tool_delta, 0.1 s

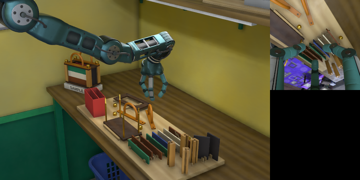R 74 613 1380, 6 99 -11, 75 -12 -65, 46, tips 0 -34 152, 26 15 153, -26 15 153. Base. Camera 813, 0 39 92, 100 1 0

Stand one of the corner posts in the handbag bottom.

R491539510500499518481t500505499i492495497m508495497
